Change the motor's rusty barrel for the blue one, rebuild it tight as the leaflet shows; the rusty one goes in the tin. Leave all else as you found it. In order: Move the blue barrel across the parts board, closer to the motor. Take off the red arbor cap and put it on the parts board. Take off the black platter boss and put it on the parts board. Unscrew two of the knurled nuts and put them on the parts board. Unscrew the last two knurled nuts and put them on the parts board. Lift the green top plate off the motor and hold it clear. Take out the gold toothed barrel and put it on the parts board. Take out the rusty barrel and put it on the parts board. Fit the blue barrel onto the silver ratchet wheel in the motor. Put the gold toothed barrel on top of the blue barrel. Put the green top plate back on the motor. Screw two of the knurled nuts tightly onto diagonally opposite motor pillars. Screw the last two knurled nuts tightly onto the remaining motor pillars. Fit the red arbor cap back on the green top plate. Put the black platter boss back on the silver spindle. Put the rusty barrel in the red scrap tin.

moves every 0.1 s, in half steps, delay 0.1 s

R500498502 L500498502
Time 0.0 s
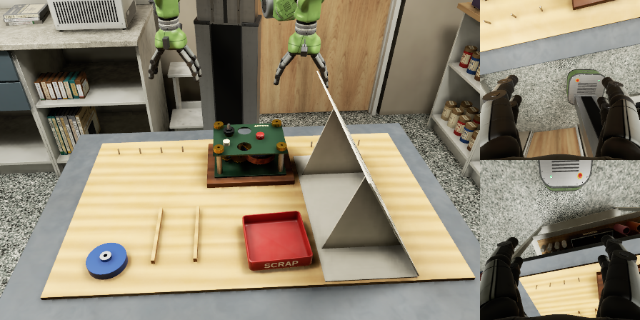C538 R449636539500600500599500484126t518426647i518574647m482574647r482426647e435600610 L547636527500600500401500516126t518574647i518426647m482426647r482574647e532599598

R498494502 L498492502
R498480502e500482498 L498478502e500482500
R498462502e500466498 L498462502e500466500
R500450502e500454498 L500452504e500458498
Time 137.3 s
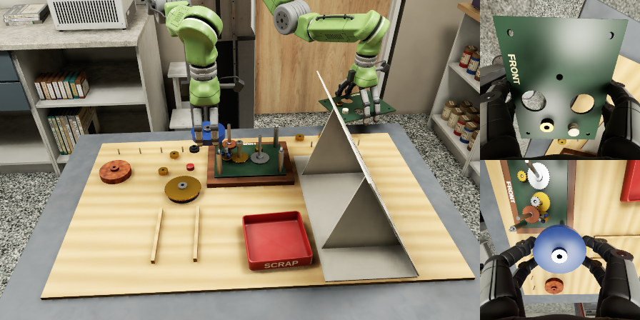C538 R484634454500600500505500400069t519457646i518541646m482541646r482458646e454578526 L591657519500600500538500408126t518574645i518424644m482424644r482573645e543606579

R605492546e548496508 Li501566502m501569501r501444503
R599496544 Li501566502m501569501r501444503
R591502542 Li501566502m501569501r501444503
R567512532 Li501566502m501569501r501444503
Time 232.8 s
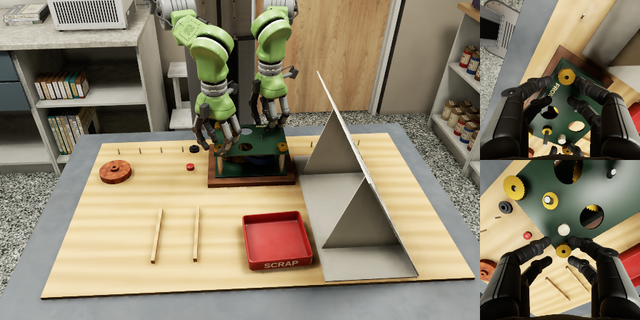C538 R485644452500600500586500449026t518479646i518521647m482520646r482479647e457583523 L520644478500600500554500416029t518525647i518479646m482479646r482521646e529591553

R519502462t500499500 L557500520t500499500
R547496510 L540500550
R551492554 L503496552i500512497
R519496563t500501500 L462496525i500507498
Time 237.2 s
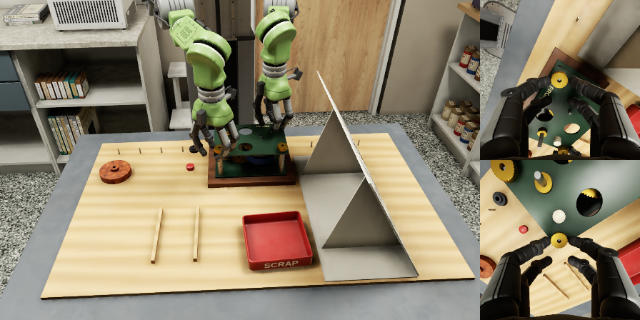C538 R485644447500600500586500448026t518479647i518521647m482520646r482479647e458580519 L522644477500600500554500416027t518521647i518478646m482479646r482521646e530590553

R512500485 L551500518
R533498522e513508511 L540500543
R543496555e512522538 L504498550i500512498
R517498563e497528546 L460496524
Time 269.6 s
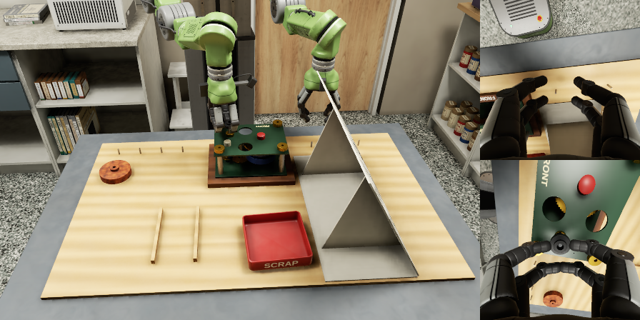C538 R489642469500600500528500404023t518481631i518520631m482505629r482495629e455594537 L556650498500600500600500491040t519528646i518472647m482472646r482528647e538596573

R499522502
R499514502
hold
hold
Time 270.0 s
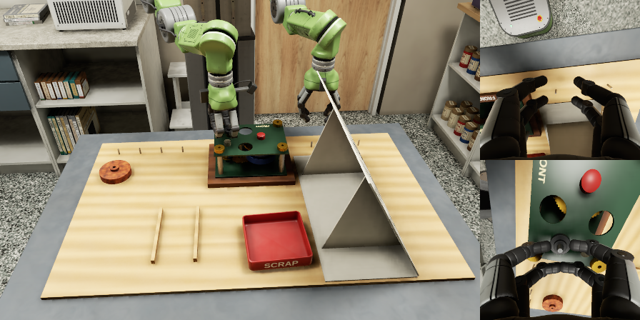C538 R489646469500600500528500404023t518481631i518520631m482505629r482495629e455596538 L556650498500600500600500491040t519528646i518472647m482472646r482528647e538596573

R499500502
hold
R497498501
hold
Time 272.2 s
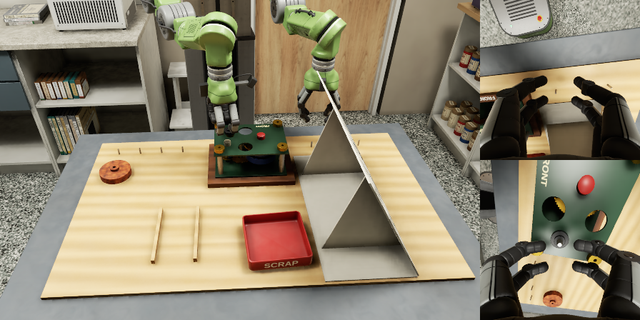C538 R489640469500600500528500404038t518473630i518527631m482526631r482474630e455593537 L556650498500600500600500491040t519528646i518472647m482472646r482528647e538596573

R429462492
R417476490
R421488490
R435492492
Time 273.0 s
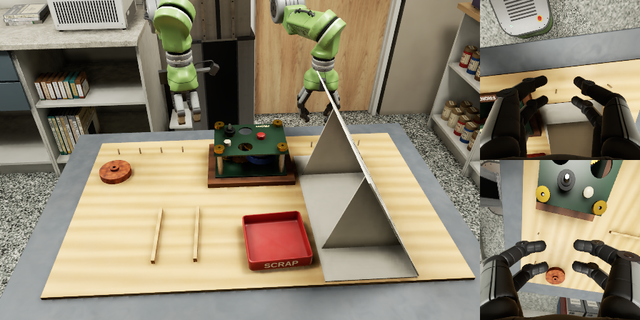C538 R467632466501600500528500404037t519474631i518527631m482526631r482474630e447589538 L556650498500600500600500491040t519528646i518472647m482472646r482528647e538596573

hold
hold
hold
Rt500495506i500505506m500506506r500494506
Rt500482513i500520514m500520514r500480514
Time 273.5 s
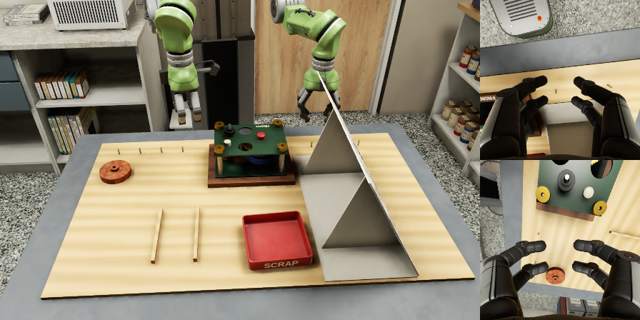C538 R467632466500600500528500404037t519473631i518527631m482526631r482474630e447589538 L556650498500600500600500491040t519528646i518472647m482472646r482528647e538596573

Rt500465516i500536516m500537516r500463516
Rt500464511i500540510m500540510r500460510
Rt500472503i500528502
Rt500485499m500513499r500487499
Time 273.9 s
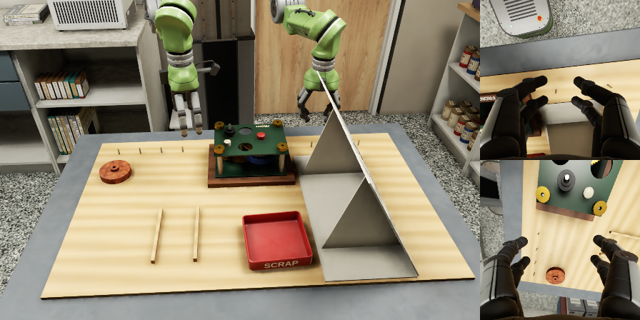C538 R467632466500600500528500404114t519436648i518567648m482567648r482434647e447589538 L556650498500600500600500491040t519528646i518472647m482472646r482528647e538596573

Ri500504499
hold
R492500499499504497500t500505500i500497500m500498500r500503500 L502500505
R462502493489524483500t500511500i500491500m500492500r500509500e496500499 L520504515e502516505
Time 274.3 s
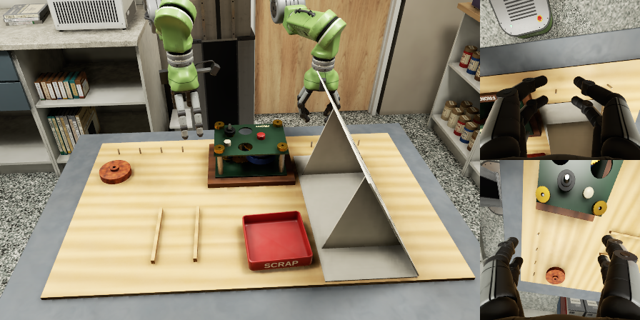C538 R467632466500600500527500404126t519426647i518574647m482573647r482427646e447589538 L556650498500600500600500491040t519528646i518472647m482472646r482528647e538596573

R428506488478546467500t500512500i500488500m500489500r500512500e478502516 L542508525e507522511
R399510487472562452500i500490500m500490500r500506500 L552510533
R384510488471568442500t500507502i500486503m500486503r500514503 L553510535
R378512486477570433500t500495500i500499500m500500499r500502500 L547510531
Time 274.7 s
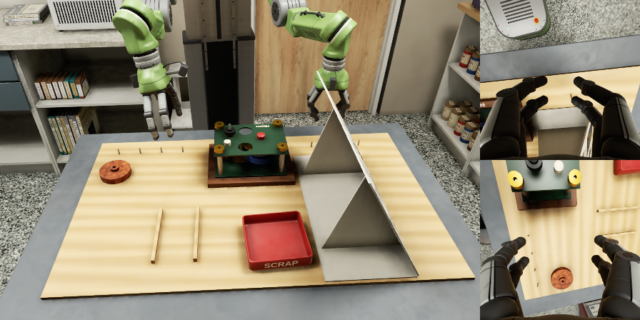C538 R452633462523595481490483402106t519439647i518561647m482562647r482438647e438593546 L565652503500600500600500491040t519528646i518472647m482472646r482528647e539599575

R381516483482568428500t500498499i500501499m500500499 L536508523
R394524483489560428500t500500498 L520506511
R407534487494548432500t500514501i500482501m500482501r500518501 L508502503
R425552491497528459500t500531500i500457497m500456497r500543497
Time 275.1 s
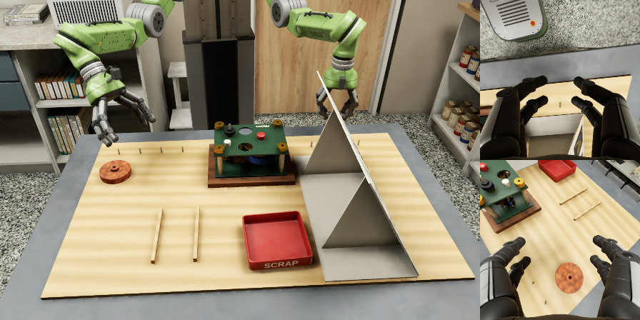C538 R429636458553572454440493420104t519439647i518560647m482559647r482441647e428600556 L572654507500600500600500491040t519528646i518472647m482472646r482528647e540600577

R440568496499510485500t500498500i500503499m500503499r500497499
R460568499
R478556503m500527499
R492532504
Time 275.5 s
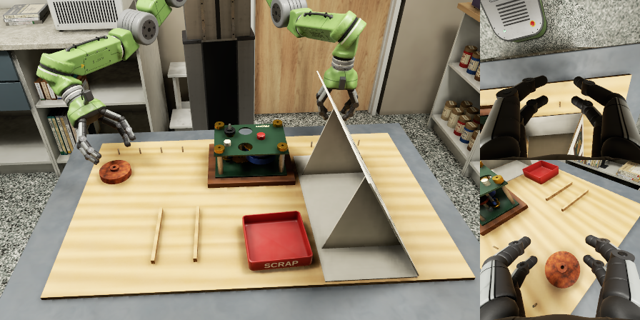C538 R417650457558564449433501425094t519443647i518553647m482553648r482447648e422604554 L572654507500600500600500491040t519528646i518472647m482472646r482528647e540600577

hold
hold
hold
hold
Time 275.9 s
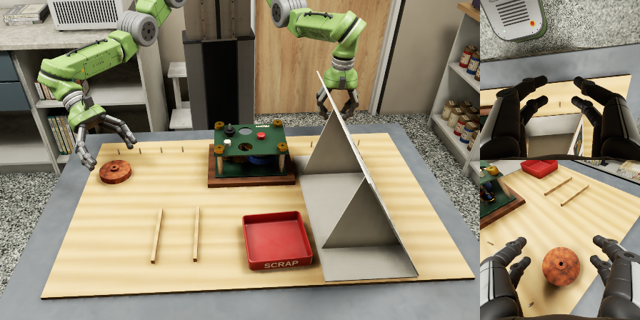C538 R416652457557564449433501425104t519440647i518560646m482560647r482441646e422605553 L572654507500600500600500491040t519528646i518472647m482472646r482528647e540600577

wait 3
R502498501 L500500500
Re503532503
Re503532503
Re503528503
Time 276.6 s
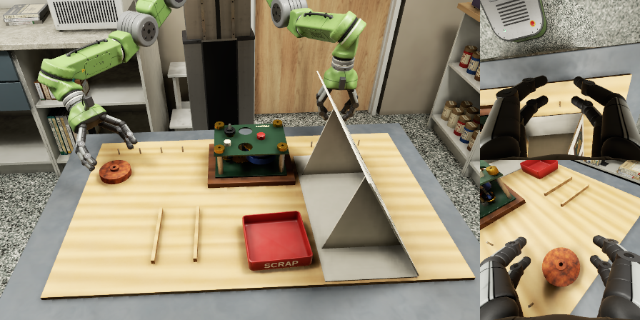C538 R417652457557564449433501426104t519440647i518560646m482560647r482441646e422605553 L572654507500600500600500491040t519528646i518472647m482472646r482528647e540600576

Re503524503
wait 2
R499518504t500504500i500497500m500497500r500503500e500494500 Le499490502
R499538504t500507500i500493501m500494501r500506501
R497544503t500514500i500482501m500483501r500517501
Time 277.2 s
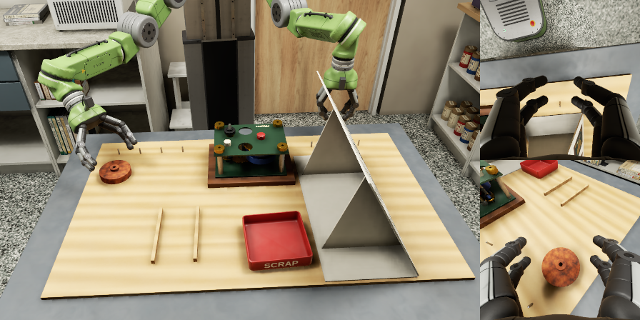C538 R417654457557564449433501425103t519441647i518559646m482559647r482441646e422605553 L572654507500600500600500491040t519528646i518472647m482472646r482528647e540599576

R497542503t500502500i500494501m500495501r500505501
R499532502t500496500i500504500m500503500r500497500
R501522503m500508499r500492499
hold
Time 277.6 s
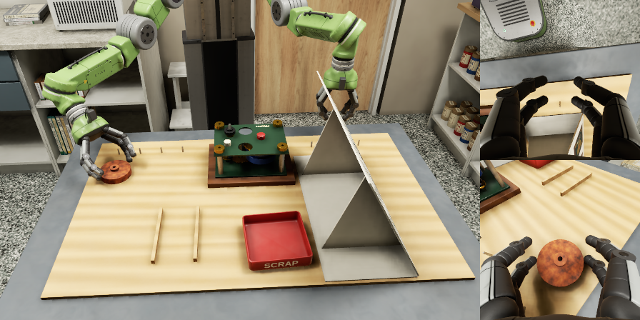C538 R416663457558564449433501425087t519447647i518550647m482551648r482449648e421607552 L572654506500600500600500491040t519528646i518472647m482472646r482528647e540599577

R501502503
hold
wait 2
Rt500505500i500498500m500497500r500503500
Rt500510500i500493500m500492500r500508500
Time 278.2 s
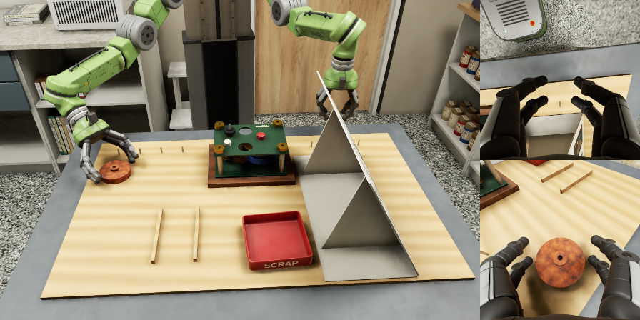C538 R416664457557564449433501425097t519443647i518556647m482556647r482444647e421607552 L572654507500600500600500491040t519528646i518472647m482472646r482528647e540599577

Rt500513500i500489500m500488500r500512500
Rt500509500i500489500m500488500r500512500
Ri500489500m500488500r500512500
Rt500502500i500489500m500501500r500499500
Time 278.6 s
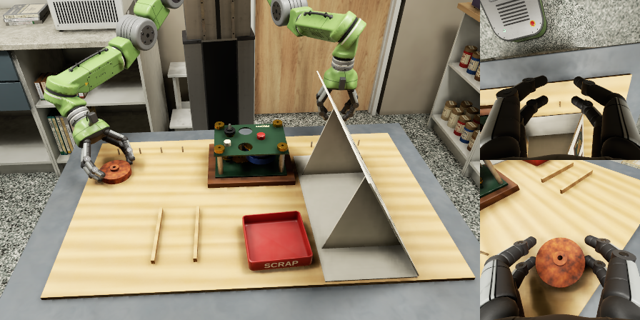C538 R416664457557564449433501425075t519456647i518547647m482548647r482452647e421607552 L572654507500600500600500491040t519528646i518472647m482472646r482528647e540599577

Rt500504500i500488500m500501500r500499500
Rt500506500i500490500
Rt500509500i500495500
Rt500503499i500495499m500493500r500507500
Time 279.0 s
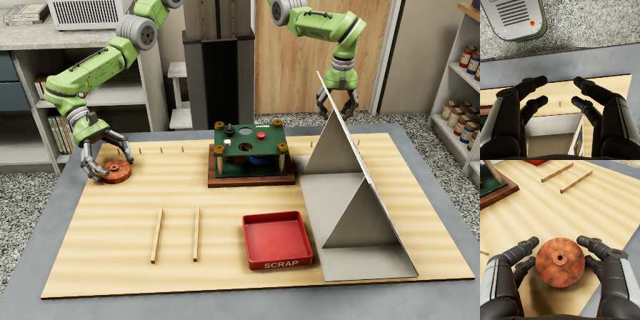C538 R416664457557564449433501425056t519461647i518533647m482549647r482451647e421607552 L572654507500600500600500491040t519528646i518472647m482472646r482528647e540599577

Rt500514497i500477493m500473497r500527497
Rt500527491i500459482m500452488r500548488
Rt500536485i500452471m500438476r500562476
Rt500525488i500468480
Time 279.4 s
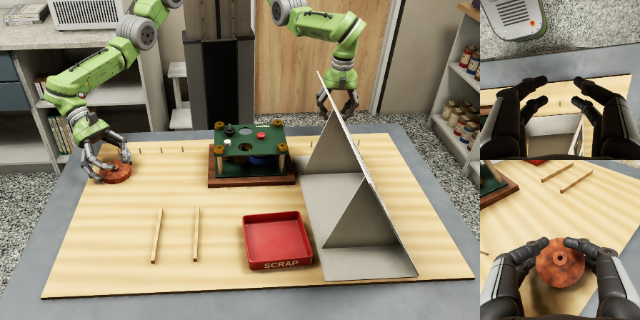C538 R416664457557564449433501425006t519483642i518504637m482546647r482454646e421607552 L572654506500600500600500491040t519528646i518472647m482472646r482528647e540599577

R499496502t500481507i500533513m500484500r500516500
R499486502m500481500r500519500
R501472503i500532512m500478499r500522499
R503450499m500474498r500526498
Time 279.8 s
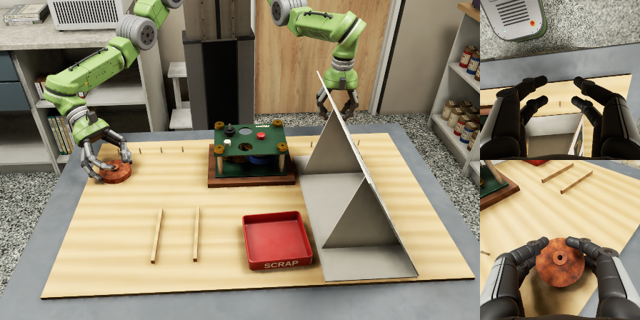C538 R416663457557564449433501425034t519472646i518522645m482547647r482453647e421607552 L572654506500600500600500491040t519528646i518472647m482472646r482528647e540599577

R506434496500502500500m500471497r500529497
R522420480499506502500m500469496r500532496
R541416461499512502500m500466495r500534495
R557422444500516500500m500463493r500537493
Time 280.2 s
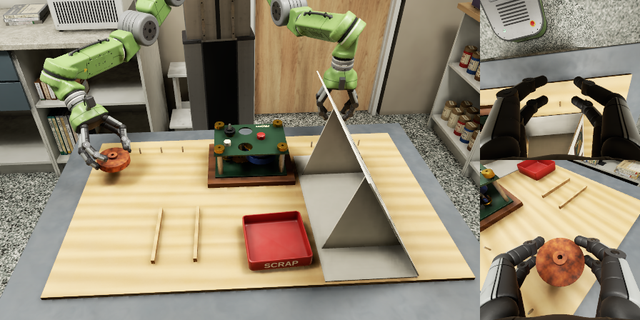C538 R419649453555565447431500428046t519469647i518531647m482547648r482453648e423604553 L572654507500600500600500491040t519528646i518472647m482472646r482528647e540599577

R569436435500518500500m500461492r500539492
R575446430498520499500m500458491r500542491
R576452431498520499500m500456489r500544489
R582460435500524500500m500453488r500547488
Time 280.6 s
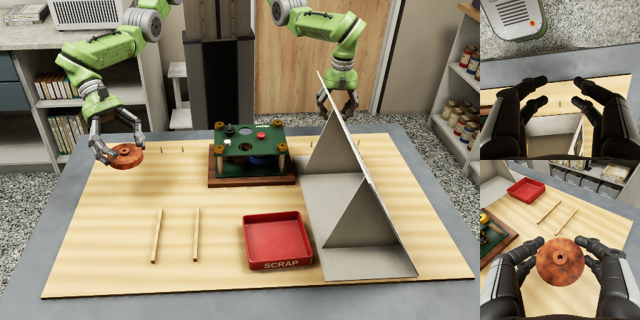C538 R434637439547565441422501438046t519469647i518531647m482546648r482454648e427601550 L572654506500600500600500491040t519528646i518472647m482472646r482528647e540599577

R587466437501530503500m500451486r500549486
R591476438501532503500m500449485r500551485
R592482441501534503500m500448484r500552484
R596488442499534502500
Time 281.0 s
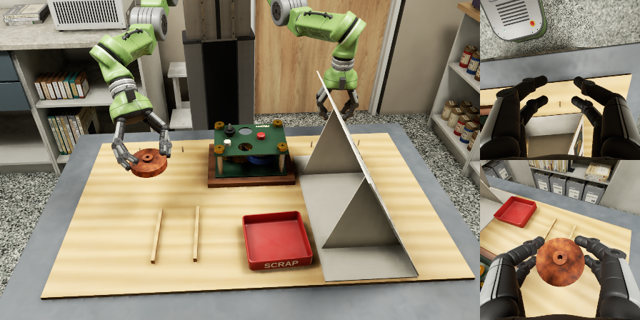C538 R452632424533567433410501456046t519469647i518531647m482546648r482454648e433598544 L572654506500600500600500491040t519528646i518472647m482472646r482528647e540599577

R595490444497534501500
R592492447496532501500
R585490451496528501500
R571490461496524499500
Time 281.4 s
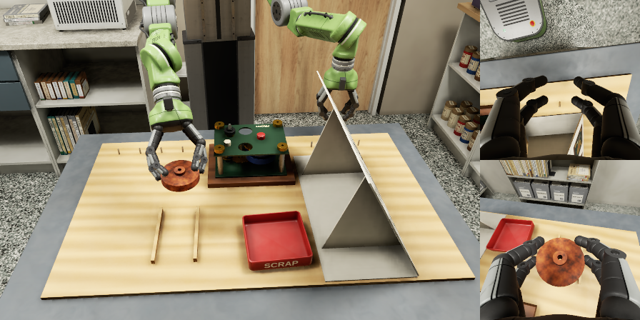C538 R471631412516566427402500478046t519469647i518531647m482546648r482454648e444594535 L572654506500600500600500491040t519528646i518472647m482472646r482528647e540599577

R551492473496518499500
R527494488496510501500
hold
hold
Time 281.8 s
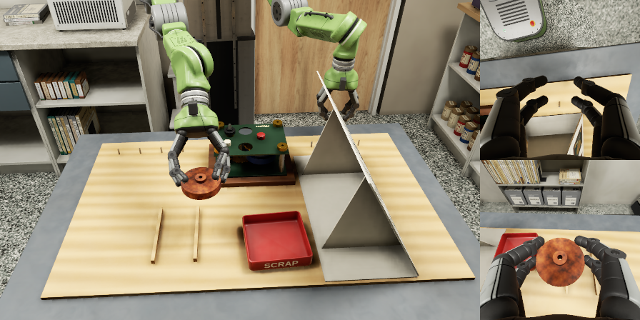C538 R481630406508564424401500489046t519469647i518531647m482546648r482454648e451591528 L572654506500600500600500491040t519528646i518472647m482472646r482528647e540599577

hold
hold
hold
hold
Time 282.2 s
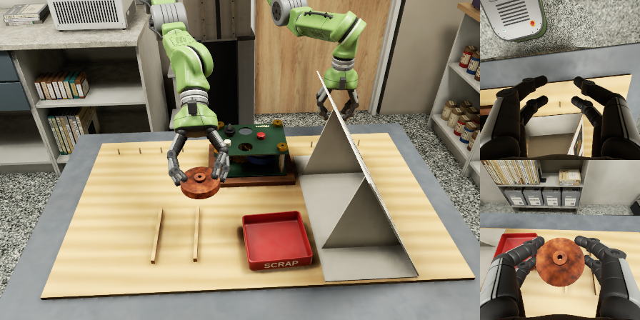C538 R480630406508564424401500489046t519469647i518531647m482546648r482454648e451591528 L572654507500600500600500491040t519528646i518472647m482472646r482528647e540599577

hold
hold
L499498504
hold
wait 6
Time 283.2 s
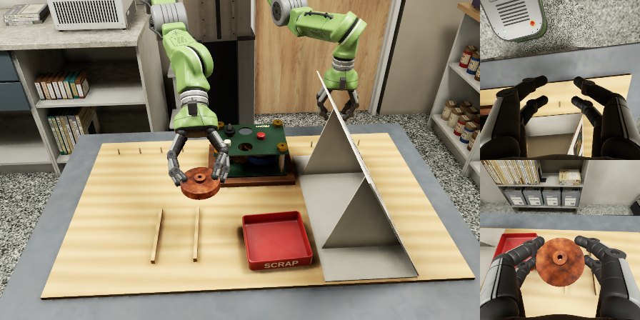C538 R480630406508564424401500489046t519469647i518531647m482546648r482454648e451591528 L572654507500600500600500491040t519528646i518472647m482472646r482528647e540599577

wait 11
B502503500
B507513501
B514527501
B520539502
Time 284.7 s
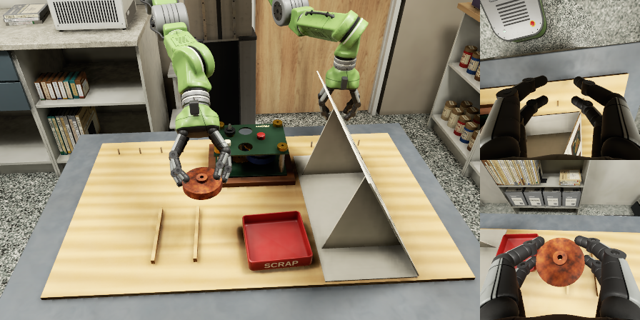C538 R482630405509564424401500489046t519469647i518531647m482546648r482454648e454591527 L574653506501600500600499491040t519528646i518472647m482472646r482528647e542599576

L515506499499500502500 B524548503
B526552503
B526551503
B523544503
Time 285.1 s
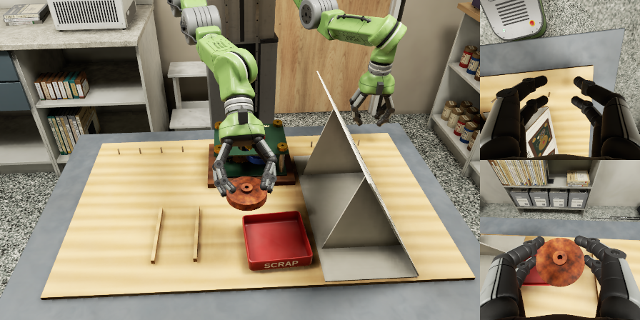C538 R508631397509564424401499488046t519469647i518531647m482546648r482454648e475591520 L599655498500600500600500492040t519528646i518472647m482472646r482528647e563599570

B518534502
B511521501
hold
hold
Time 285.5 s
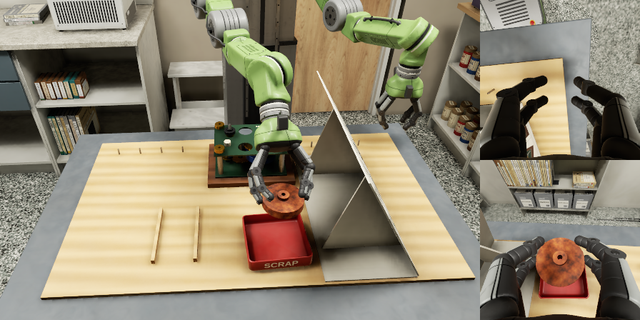C538 R523631393509564424401499487046t519469647i518531647m482546648r482454648e491591515 L613655494500600500600500492040t519528646i518472647m482472646r482528647e578599565

hold
hold
hold
hold
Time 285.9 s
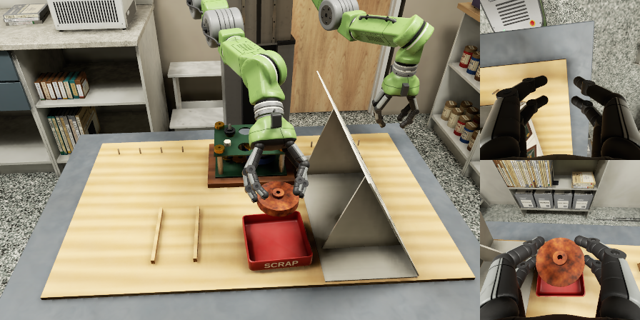C538 R520630393510564424401500487046t519469647i518531647m482546648r482454648e491591515 L611654495501600500600499492040t519528646i518472647m482472646r482528647e579599565

hold
hold
hold
hold
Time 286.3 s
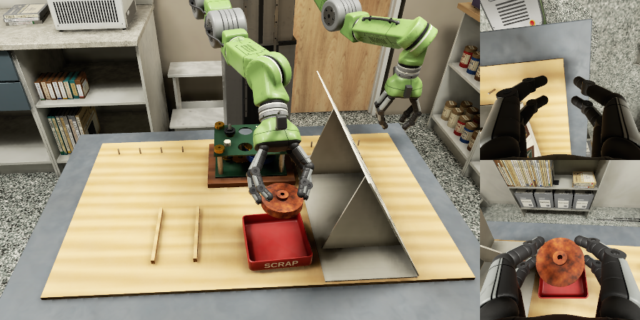C538 R522630393509564424401499487046t519469647i518531647m482546648r482454648e491591514 L612654495500600500600500492040t519528646i518472647m482472646r482528647e579599565

R497498503
hold
hold
hold
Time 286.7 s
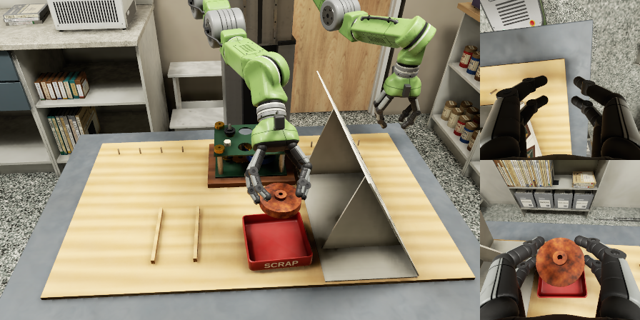C538 R521631393510564424401500487046t519469647i518531647m482546648r482454648e491591514 L612654495500600500600500492040t519528646i518472647m482472646r482528647e579599565

hold
hold
hold
hold
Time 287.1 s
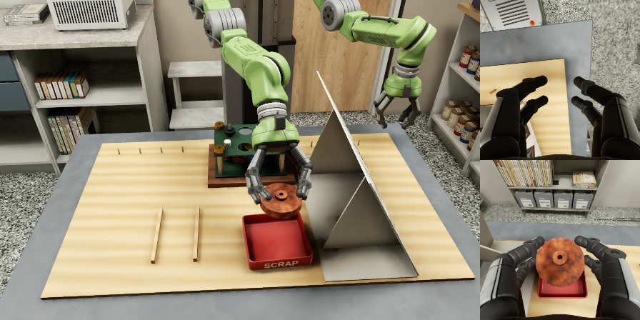C538 R522631393509564424401500487046t519469647i518531647m482546648r482454648e491591514 L612654495500600500600500492040t519528646i518472647m482472646r482528647e579599565

hold
hold
hold
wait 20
R498524506
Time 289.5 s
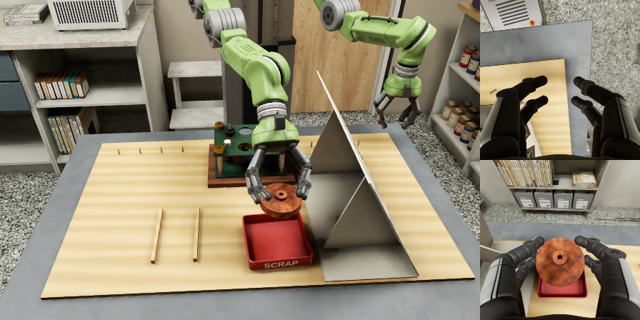C538 R522631393509564424401500487046t519469647i518531647m482546648r482454648e491591514 L612654495500600500600500492040t519528646i518472647m482472646r482528647e579599565

R497554508
R495578509500502500500
R495582507
R495586509
